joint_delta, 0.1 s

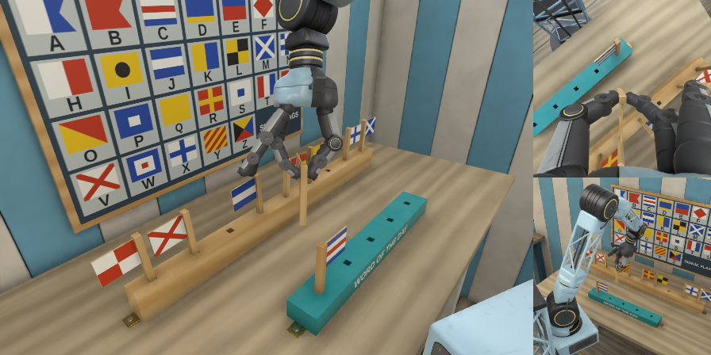R joints 14 19 38 116 7 63 -53, 493 220 214, -32 18 -93, 32 95 8, 6, tips 0 -16 175, 30 108 170, 0 13 177, -30 95 176. Torso joints 507. Base. Camera 8 474 476, 83 -31 -46, -37 -93 -4

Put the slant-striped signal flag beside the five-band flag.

R531445473570581428591494t500512495i500500500m500481491r500500500 B500500500
